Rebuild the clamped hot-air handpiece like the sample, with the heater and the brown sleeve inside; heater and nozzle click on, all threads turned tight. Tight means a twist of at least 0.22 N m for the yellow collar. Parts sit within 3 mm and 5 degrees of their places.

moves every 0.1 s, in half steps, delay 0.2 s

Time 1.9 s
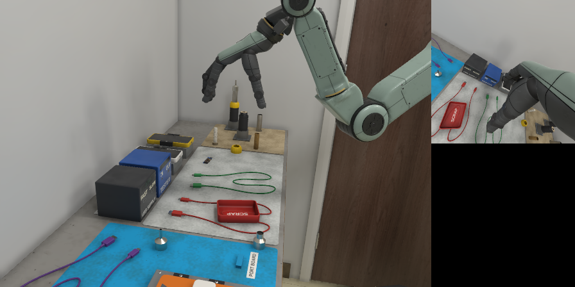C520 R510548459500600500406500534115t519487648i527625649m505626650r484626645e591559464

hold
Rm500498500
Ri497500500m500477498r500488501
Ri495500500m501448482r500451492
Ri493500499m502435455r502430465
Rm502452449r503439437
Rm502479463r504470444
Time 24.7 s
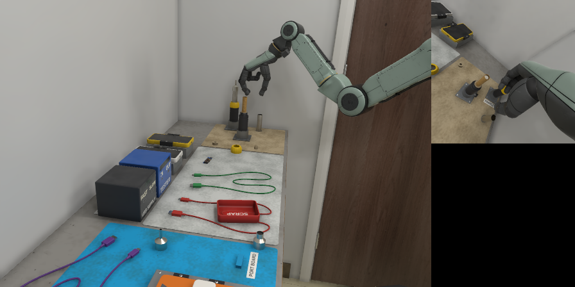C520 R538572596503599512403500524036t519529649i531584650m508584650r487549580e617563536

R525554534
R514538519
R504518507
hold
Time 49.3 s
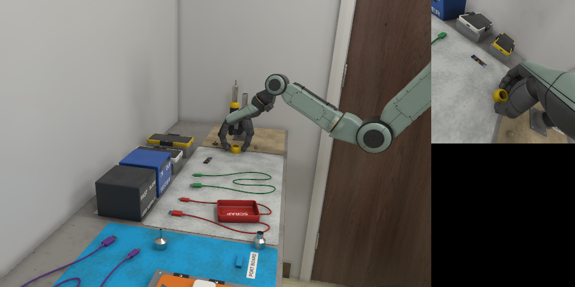C520 R519611544500600499403500525038t520530648i530586650m508588649r487548578e622582505

Rt500501500i500498500m500499500
R500502500t500505500i500496500m500495500
Rt500505500i500496500m500495500
Ri500495500m500495500
Rt500503500i500496500m500495500
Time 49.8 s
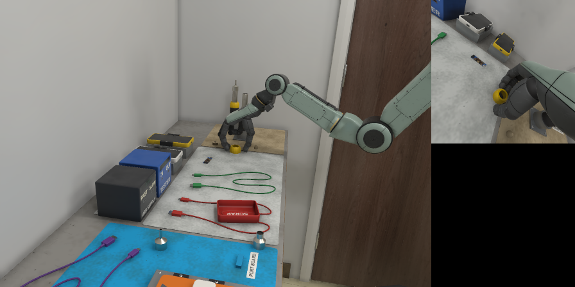C520 R519611544500600499403500525045t520524648i531587650m508588650r487548580e622582505

Rt500503500i500496500m500495500
Rt500503500i500495500m500495500
Rt500499500m500495500
Rt500504499i500499499m500498499
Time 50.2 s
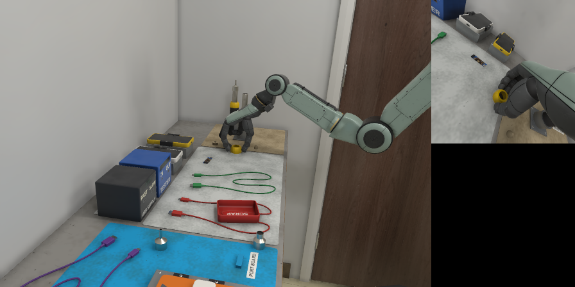C520 R519611544500600499403500525035t520528649i531583650m508582650r487548580e622582505

Rt500510498i500498499m500498498r500500497
Rt501515497i499497499m500497498r500500496
R500498500m500495498
R500488500500496500500i499494499m500493498r500500497
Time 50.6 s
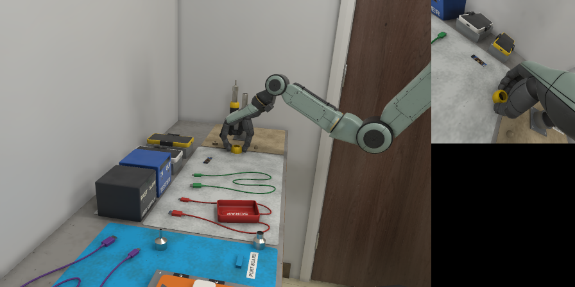C520 R519611544500600499403500525033t520528648i531581649m508580650r487548579e622582505

R501472504500490500500t501511498r500500497
R503452518500482500500r500500497
R506434534500474500500r500501497
R510422545500470500500r500501497
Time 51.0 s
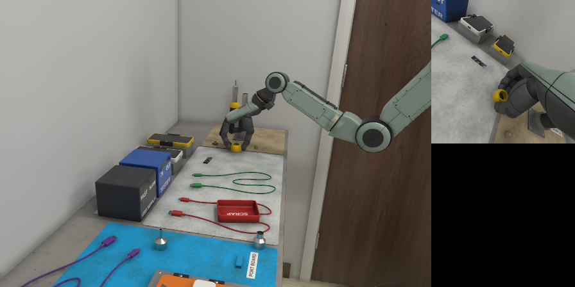C520 R519608544500600500402500521032t520530648i531581650m508580650r487549574e621581506

R511414551500468500500
R512410553500466500500r500501497
R511410555499464498500
R511410555499464498500
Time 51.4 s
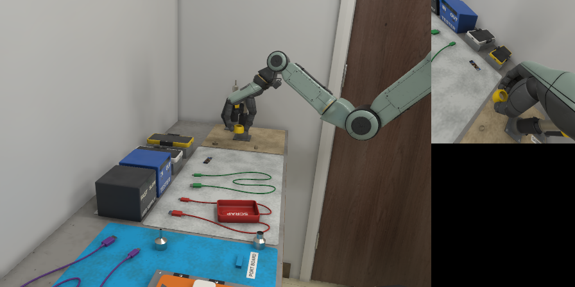C520 R521592553499600500400499500032t520530648i531581650m508580649r487549571e616574516

R512410553500466500500r500501498
R513412555500468500500
R512416559500470500500
R514438565498472501500
